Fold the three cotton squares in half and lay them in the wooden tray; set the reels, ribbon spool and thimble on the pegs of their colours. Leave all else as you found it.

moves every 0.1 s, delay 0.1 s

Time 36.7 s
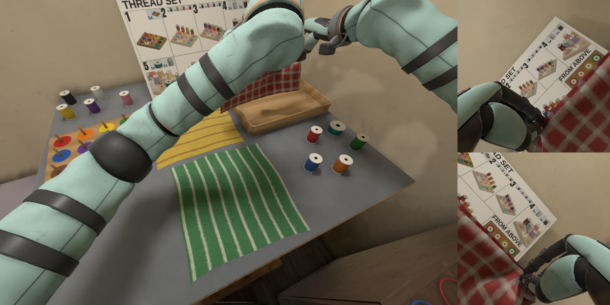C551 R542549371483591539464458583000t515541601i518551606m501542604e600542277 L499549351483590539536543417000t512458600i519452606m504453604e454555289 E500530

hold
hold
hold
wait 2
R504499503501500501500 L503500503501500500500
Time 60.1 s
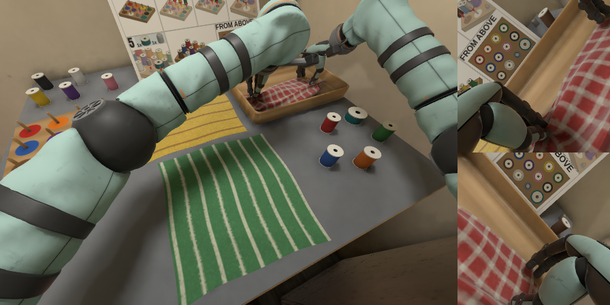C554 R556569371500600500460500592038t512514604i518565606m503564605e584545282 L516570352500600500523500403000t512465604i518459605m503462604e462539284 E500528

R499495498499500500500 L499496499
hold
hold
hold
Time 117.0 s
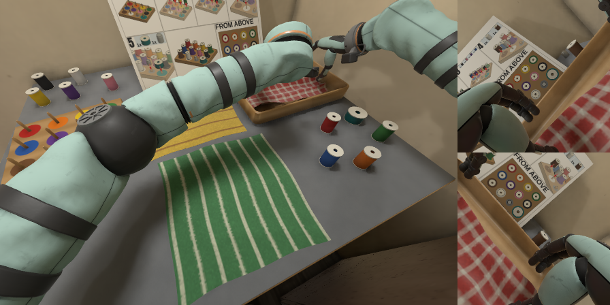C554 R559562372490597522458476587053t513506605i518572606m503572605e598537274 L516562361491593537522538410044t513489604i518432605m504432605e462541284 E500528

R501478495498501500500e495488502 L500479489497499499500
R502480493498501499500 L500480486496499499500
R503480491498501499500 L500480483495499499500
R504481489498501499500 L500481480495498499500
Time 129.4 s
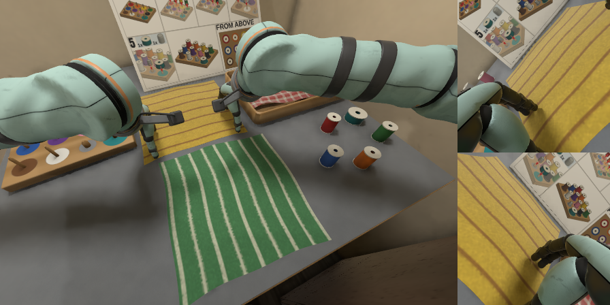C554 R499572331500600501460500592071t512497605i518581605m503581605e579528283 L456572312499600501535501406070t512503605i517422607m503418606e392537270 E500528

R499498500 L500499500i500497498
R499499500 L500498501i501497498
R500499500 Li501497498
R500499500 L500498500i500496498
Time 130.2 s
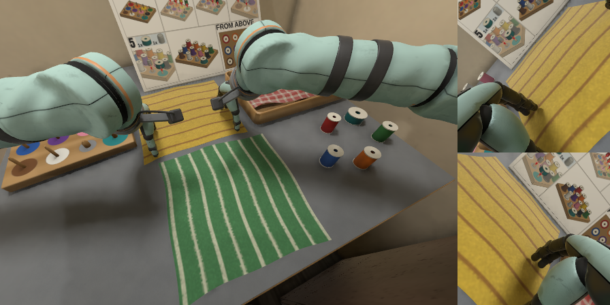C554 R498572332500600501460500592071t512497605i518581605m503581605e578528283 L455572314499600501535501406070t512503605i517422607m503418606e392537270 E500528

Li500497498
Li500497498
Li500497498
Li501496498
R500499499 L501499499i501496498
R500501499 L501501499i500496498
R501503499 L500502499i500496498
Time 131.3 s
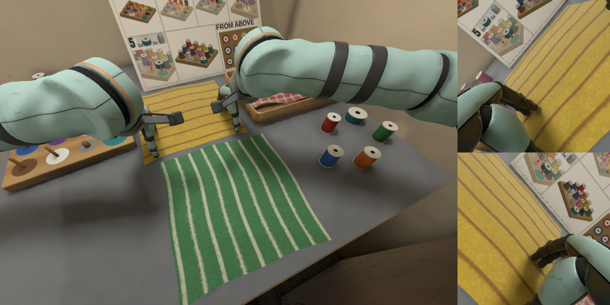C554 R498574332500600501460499592071t512497605i518581605m503581605e578529283 L455574314499600501535501406070t512503605i517422607m503418606e392539270 E500528

R500504499 L500502499t500501500i501493498
R500505499t501499500 Lt500500499i500496498
Rm501499501 L500502500499499500500i500496498
R501504500t502499500 Li500497498
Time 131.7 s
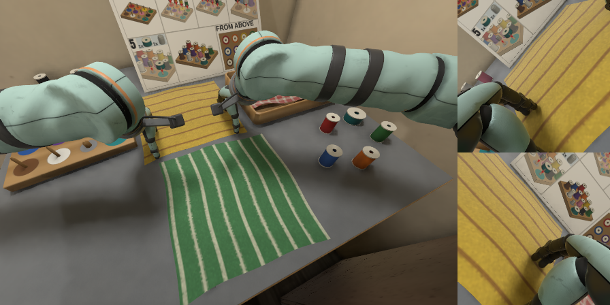C553 R498575333500600501460499592071t511498605i518581605m502582605e577530284 L455575314499600501535501406071t513502605i518421607m503418606e392539271 E500528

L500503500499500500500i500497498
Rm502498501 L500502500i500497498
R500503499t502499500 Lt500497501i500495499
Lt501484501i500501500m500504500
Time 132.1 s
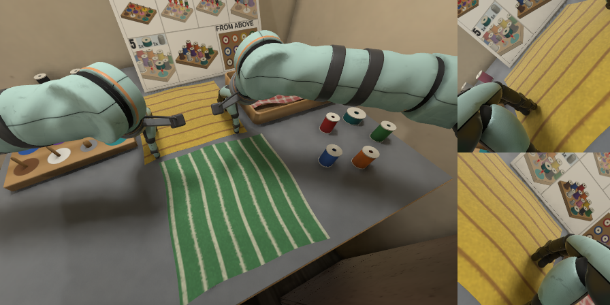C553 R498575333500600501460499592071t512498605i518581605m503582605e577530284 L455575315499600501535502406070t512502604i517421607m503418606e392539271 E500528

Lt501474500i500508501m501508500
Rt502498500
Rm501498501 Lt501481499i500507501
Lt501491499i500503500
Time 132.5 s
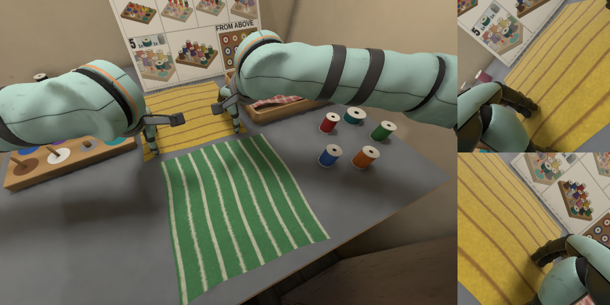C553 R498575333500600501460499592071t513498605i518581605m504582605e577530284 L455574314499600500535501406052t512488605i517423607m504425606e392539271 E500528

Rt501503499i500494500m500494500 Lt501482497i500512499m500507499
Rt500503500m500495500 Lt503471491i500523497m500513498
Rt500504500i500494500 L500502499t504465486i500528495m500515497
R500503499t500507500i500494500m500500501 Lt503474487i499529493m500514497
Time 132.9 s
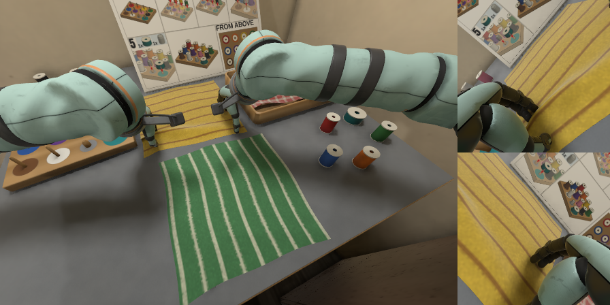C554 R498575333500600501460499592069t512497604i518576605m503581605e578530284 L455574315499600501536501407013t515461598i518433606m504437604e392539271 E500528

Ri500494500 Lt502484492i499527492m500514497
R500499499500500500500i500494500 L500498500500500500500t497521511i500493501m500499502
Rt501507500i500494500 L500497500t497525511m500499503
Rt501507500i500494500 Lm500500503
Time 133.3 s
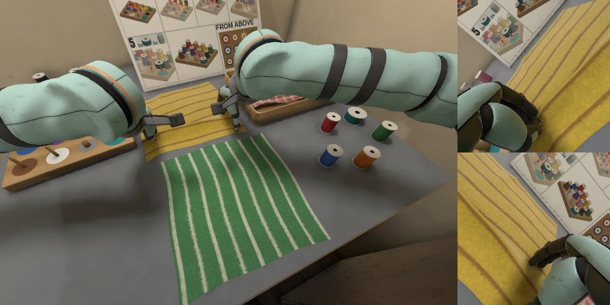C554 R498574333500600502460498592060t512503604i518569605m503581605e578529283 L455574314499600501536501407011t514466602i517441604m504444604e392539270 E500528

Rt500507501
Rt500507501i500495501 Lm500504501
Ri500495500 Lm500505500
Rt500504500i500495500 Lm500505499
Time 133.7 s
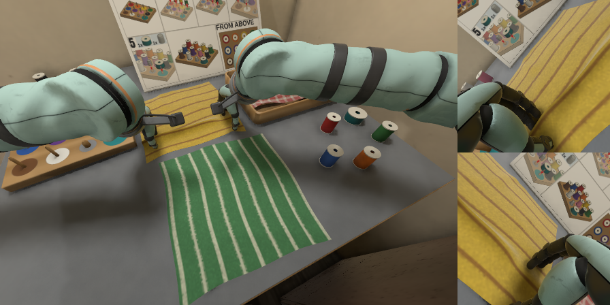C554 R498574333500600501460499592052t512507605i518563606m503581606e578529283 L455574314499600501536501407022t513477604i517437605m504448606e392539271 E500528

R501500500i500494500 Lm500506499
Ri500495500m500501500 Lm500505500
Rt500504500i500495500 Lm500504500
Rt500504500i500494500 Lm500504500
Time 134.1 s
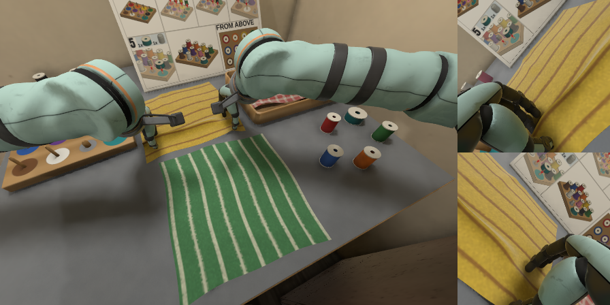C554 R498574333500600501460499592049t512509605i518559606m503582606e578529283 L455574314499600501536501407019t513477604i517437605m504454605e392539270 E500528

Rt500504500i500493500 Lm500505500
Rt500504500i500494500
Rt500504500i500498499 Lm500505500
Rt500504500 Lt501491498i500505499m500502498
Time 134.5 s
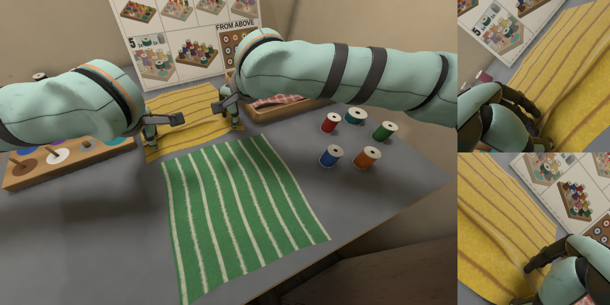C554 R498574333500600502460498592044t513514605i518557607m503582606e578529283 L455574314499600501536501407017t513477604i517437605m504459606e392539270 E500528

Rt500504500 Lt502476492i500515497m500507496
Rt500504500 Lt504465483i500524493m501510493
Rt500504500 Lt504470483i500521493m501511494
Rt500504500 Lt502478487i499515494m502512494
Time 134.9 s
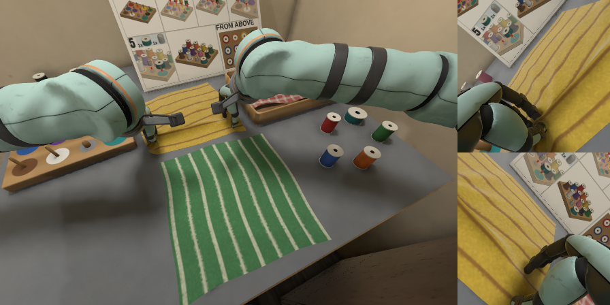C554 R498574333500600501460499592041t513515605i518556605m503582606e578529283 L455574314499600501535501407000t516460600i518449603m503463603e392539271 E500528

Rt500505500 Li498516493m502511494
Lt501478486i498517493
Rt500505500 Lt502478486i500519492
Rt500506500 Lt502478486
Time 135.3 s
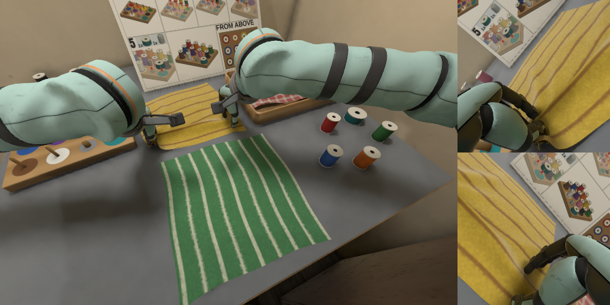C554 R498574333500600501460499592040t513516605i518556605m503582606e578529284 L455574314499600501536501407000t516458599i517448604m504468601e392539271 E500528

Rt500507499 Li498520491
Rt501508498i499496499m500499500 Lm500503498
Rt502524493i499485496m500492500 Li493519492
Rt504535485i499478491m500487499 Lt500480487
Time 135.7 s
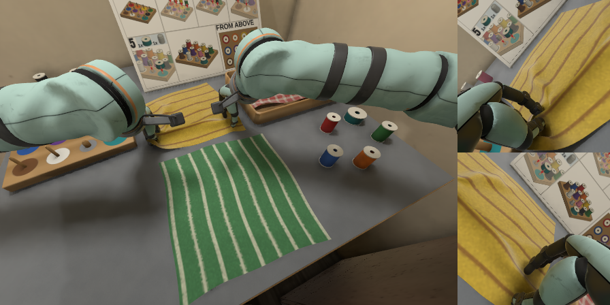C554 R498574333500600501460499592029t513525604i517551604m503581606e578529284 L455574314499600501535501407000t518456599i522448604m505471599e392539271 E500528

Rt504533483i499479489m500485498
Rt503523487i498482491m500486498 Lt500479486i494520491
Rt504521489i497481491m500490499
Ri497481491m500493499
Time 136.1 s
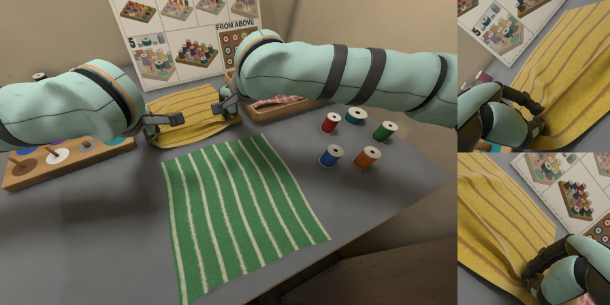C554 R498575333500600501460499592000t511549594i518538600m503565604e578529283 L455574314499600501535501406000t518456599i523449604m504471599e392539270 E500528

Rt506511495i498485493m500494499
Rt506512494i498485493m500493499
Rt506513493i498484492
Rt507515491i498482490m500494498
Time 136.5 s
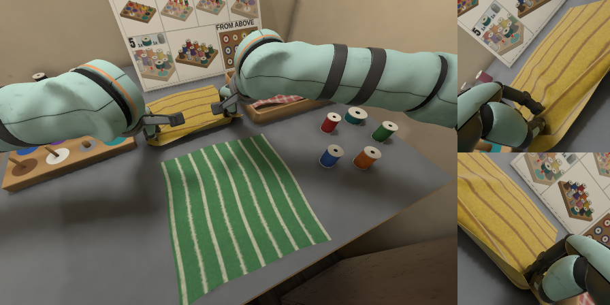C554 R498574333500600501460499592000t510550596i517536602m503561604e578529283 L455574314499600501535501407000t518456599i524449604m504471599e392539270 E500528

Rt507516490i498481489m501493498
hold
Rt507517489i497481488
Ri497480487m500493498
hold
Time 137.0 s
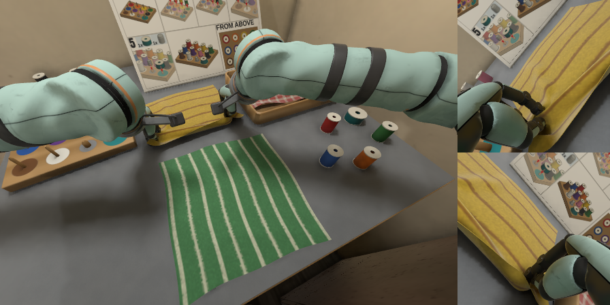C554 R498574333500600501460499592000t509550597i517535603m503561604e578529283 L455574314499600501535501407000t518456599i524449604m504471599e392539270 E500528

Rt508517488m500492498
Rt508518488i496479486m500491497
hold
Rt508519487
hold
hold
Rt508519487
Rm501490497
hold
hold
hold
Rt508520486
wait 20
R501493500501500501500 L501493500501500501500
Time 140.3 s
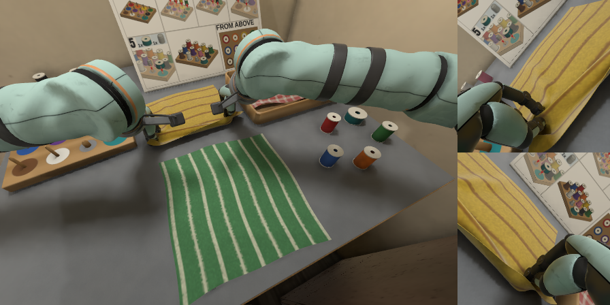C554 R498574333500600501460499592000t509551598i518535603m504561605e578529283 L455574314499600501535501407000t519456599i524449604m504471599e392539271 E500528

R501486501502500501500 L501486502502501501500
R501479502503500501500 L502478503504501501500
R501474503504499502500 L502473504505501501500
R501472504505499503500 L502472504505501501500
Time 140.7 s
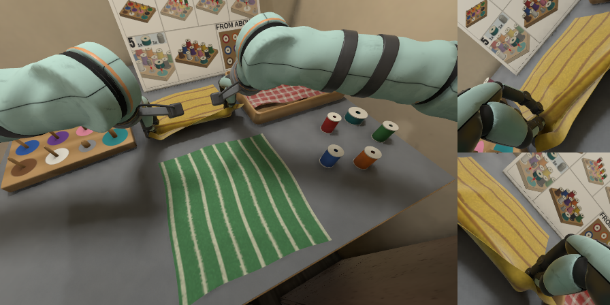C554 R498568334499600505460495592000t509551598i517535603m504561605e578527283 L455568316498600505534506406000t518455599i524449605m504471599e393536271 E500528

R501472505505500503500 L503472505505501502500
R502472506506500503500 L503472506506501503500
R503472506507500503500 L503472505507501502500
R503472506507500503500 L503472505508501502500e507496504
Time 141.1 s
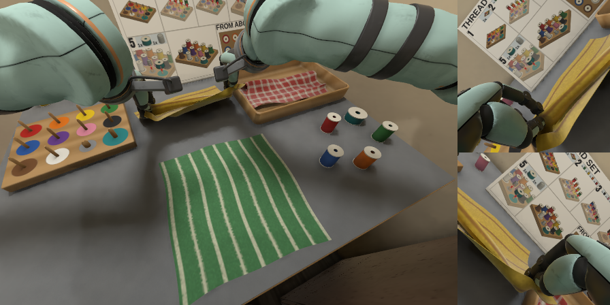C554 R499554337493599515461484590000t509552598i517534602m504561605e580523281 L456554319495599515532516407000t518455599i524449605m504471599e395528271 E500528

R504473507507500503500 L504472506508501503500
R505473506507500503500 L505473505507501503500
R506473505507500503500 L506473504507501502500
R508474504507500503500 L508474503508501502500
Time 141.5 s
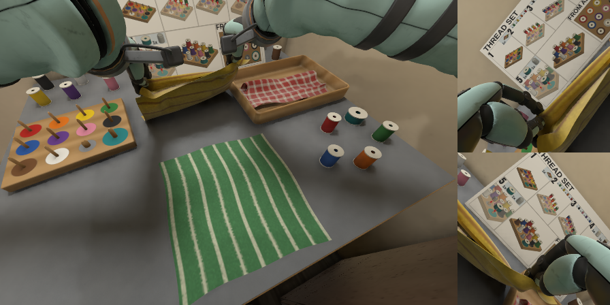C554 R500544340490597523461474589000t509552598i517534602m504561605e581520280 L458544322492597524530526408000t518455599i524449605m504471599e397525272 E500528

R510475503506500503500 L510474503507501502500
R512474503506500502500 L512474503506501502500
R515473504506500502500 L514473503506501502500
R517473504505500502500 L516473503506502502500t500480486
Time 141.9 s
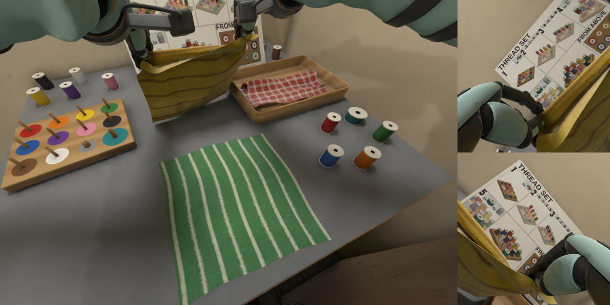C554 R504533343486594532463465586000t509552597i517533602m504561605e585518278 L463533324489594534528535411000t518455599i524449605m504471599e402520274 E500528

R519474504505500502500 L518474503506502502500e520496509
R519477504505500502500 L519477504506501501500e522498510
R520482505505500503500e513500493 L520482505506501501500
R521489506505500502500 L520489505505501501500
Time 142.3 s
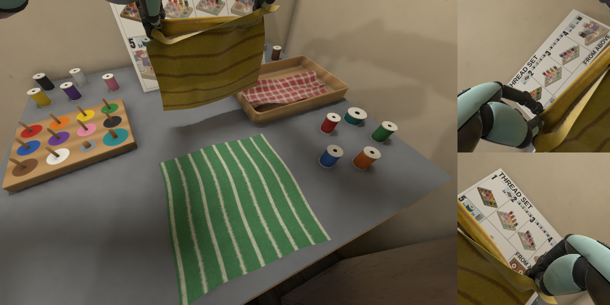C554 R512523345483590539464457583000t509552597i517533602m504561605e590516275 L470523327488590541525543413000t518454599i524448605m504471599e410516277 E500528

R521493506504500501500 L520494505504501501500
R520497505 L521497505
R521499505 L521499505502500500500
R522499506501500500500 L521500505
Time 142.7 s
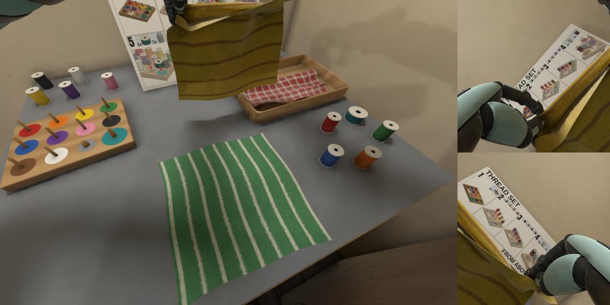C554 R523521349481588543465453581000t509552597i517533602m504561605e597517271 L481520330487588546524547415000t518454599i524448605m504471599e421515280 E500528

R522498507 L522499506
R523499507 L523499506
R523499506 L523499506501500500500
R524498507501500501500 L524499506
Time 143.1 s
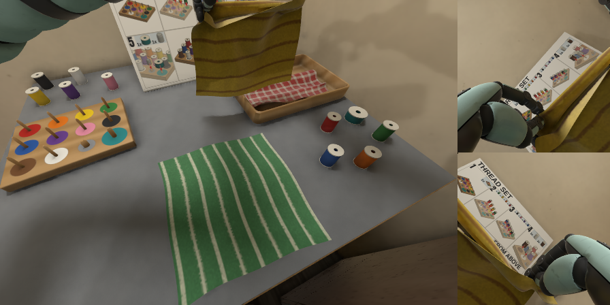C554 R533521352481588544465452581000t509552597i517533602m504561605e602519268 L491520334487588546524548416000t518454599i524448605m504471599e432515282 E500528

R525498507 L524500507
R526498508 L525500507
R526499508 L526499507502501500500
R526498508 L526499508
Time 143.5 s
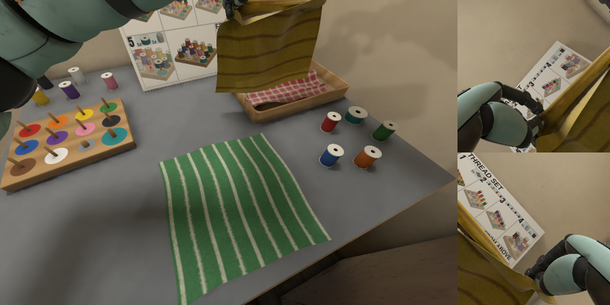C554 R545520356480587544465451580000t509552597i517533602m504561605e605521265 L503520338486587547523549416000t518454599i524448605m504471599e444515283 E500528

R527498508501500500500 L526500508
R528498508 L527500508
R528498508 L528499508
R525499507e501503500 L525499506502500500500
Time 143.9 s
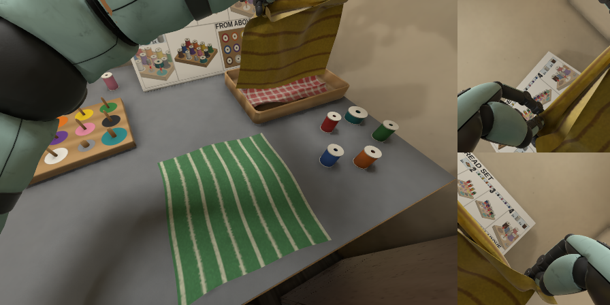C554 R556520360480587545465451580000t509552597i517533602m504561605e607523264 L514520341486587547523549416000t518454599i524448605m504471599e454516282 E500528

R521499506501500500500e500500501 L521499505
R515498504e500502500 L515498504
R511498503 L510499503
R505498501 L504499501
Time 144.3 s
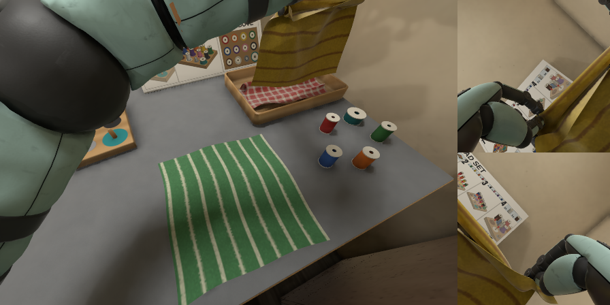C554 R565521363479587545466450580000t509552597i517533602m504561605e609524263 L523521345486587548523550417000t518454599i524448605m504471599e467515278 E500528

hold
hold
L498499498
hold
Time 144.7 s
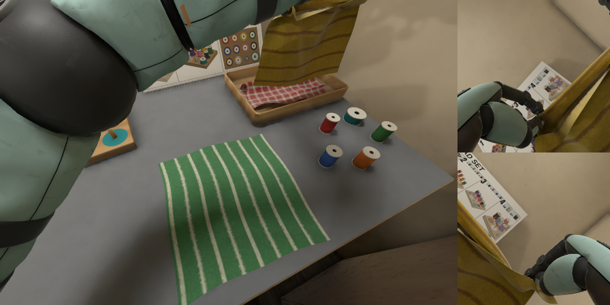C554 R565521363480587546466450580000t509552597i517533602m504561605e609524263 L523521345486586548523550417000t518454599i524448605m504471599e467515278 E500528

R499500499 L499500497
R499504499499500499500 L500503493498501499500
R498509499497500498500 L501507490497501499500
R496513500496500498500 L501511489496501498500
R496516502496500498500 L501513490495501498500
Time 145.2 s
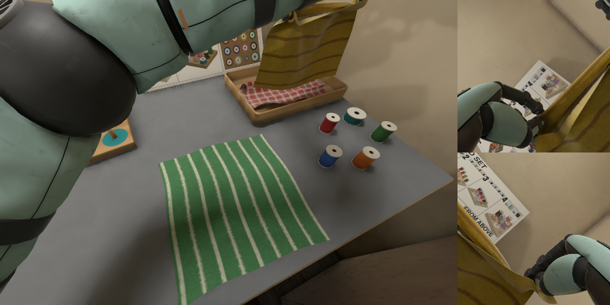C554 R565525364481588543465453581000t509552597i517533601m504561605e608525264 L524524342488588546523548415000t518454599i524448605m504471599e466517279 E500528

R496516503496500497500i497483488 L500514493495502498500
R497515503497500498500 L499514496496502499500
R497514504 L497514500
R496514506 L497514503
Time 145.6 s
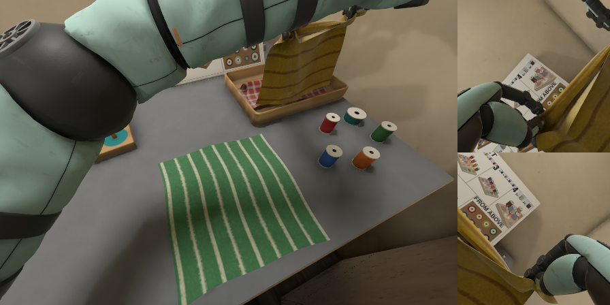C554 R564533365484591538464458583000t509552597i517533602m504561605e607527265 L525531340491591540521542412000t518454599i524448605m504471599e464521281 E500528

R495513507501500500500 L495514506501500500500
R495512507502500500500 L494513508502500500500
R495511507502500501500 L494512508502500500500
R495510508502500501500 L494511509503500500500
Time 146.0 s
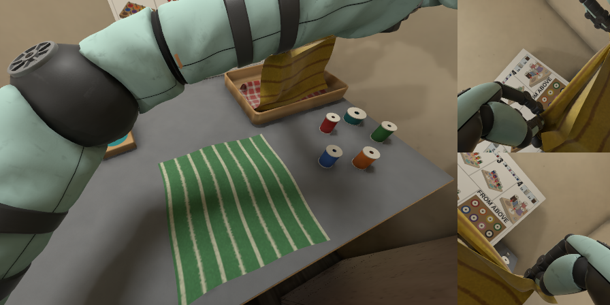C554 R562539369483590540464457583000t509552597i517533602m504561605e606531267 L523538344490590542521543412000t518454599i524448605m504471599e462525282 E500528

R495509508503500501500 L493510510503500501500
R495509509503500501500 L492509511503500501500
R495509509503500501500 L492509512503500500500
R495509509503500501500 L492509512502500500500
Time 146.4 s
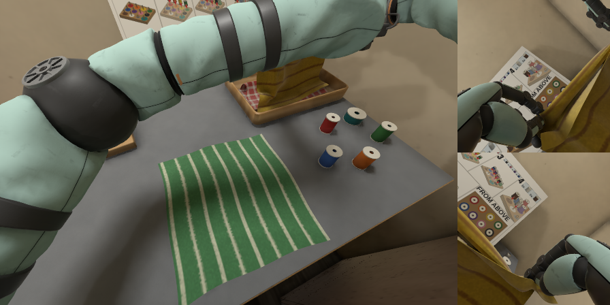C554 R560544373482588543465453581000t509552597i517533602m504561605e603534270 L521543350489588546521547414000t518454599i524448605m504471599e460528283 E500528

R494509509 L493509512502500500500
R495509509502500501500 L493509512503500500500
R494509508503500501500 L493509512503500501500
R495509508503500501500 L493510512503500501500
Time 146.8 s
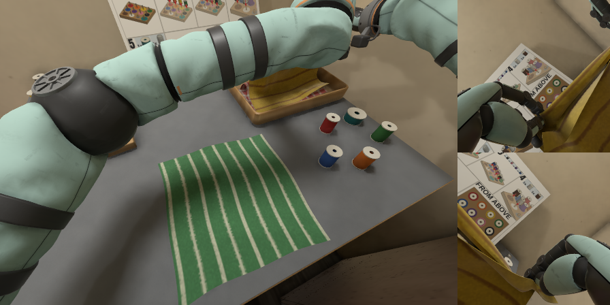C554 R558549378480587546466450580000t509552597i517533602m504561605e601538272 L518547356489587549521550416000t518454599i524448605m504471599e459531284 E500528

R495509508503500500500 L493510511503500500500
R495509508503500500500 L493509510503500500500
R494509507502500501500 L492510510504500501500
R495509507502500501500 L493510511504500501500
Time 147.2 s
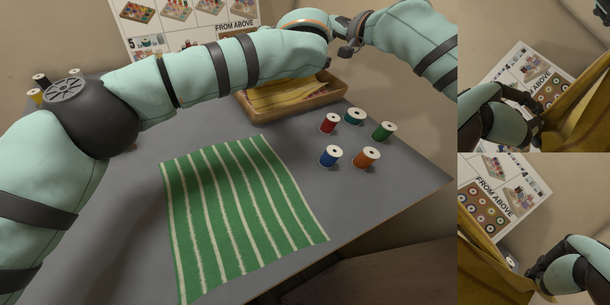C554 R556554383479585549466447578000t509552597i517533601m504561605e597541275 L516552362488584552520554418000t518454599i524448605m505471599e459534285 E500528

R495509508503500501500 L493510511503500500500
R495509508 L493510510503500500500
R495509507502500501500 L493510511504500501500
R495508506503500501500 L493509510
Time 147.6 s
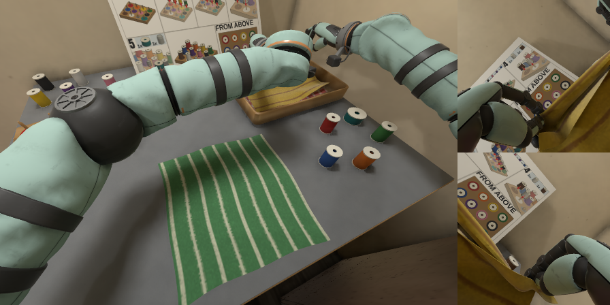C554 R555559387478583551467444576000t509552597i517533601m504561605e593545277 L513558367487581556519558421000t518454599i524448605m505471599e459537285 E500528

R496507505 L494508508503500500500
R496506504 L495506506
R497504502501500500500 L495504504502500500500
R498501500 L496502502
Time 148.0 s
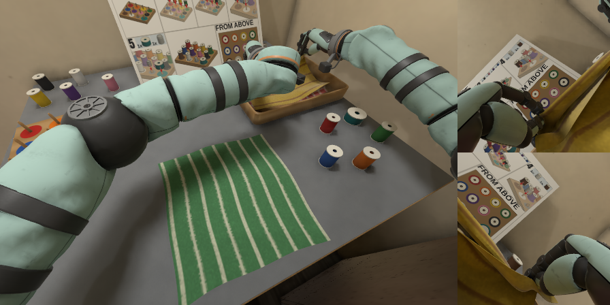C554 R553563390477582553467442575000t509552597i517533601m504561605e589547279 L512562372486579559519561423000t518454599i524448605m505471599e459539285 E500528

R498499499501500500500
hold
R499497497
hold
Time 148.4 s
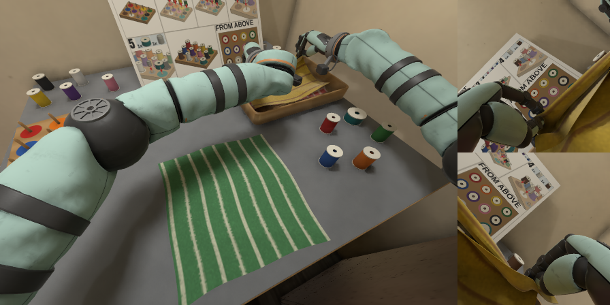C554 R553563391477581554467441574000t509552597i517533602m504561605e589548279 L511562372486579560519561423000t518454599i524448605m505471599e459540285 E500528

R499499497 L498500498
R498503497498500499500 L498503498498500500500
R498504497495500498500 L498505498496500499500
R498503497494500498500 L498504498495500499500
R499500495494500497500 L499500496495500499500e504496499
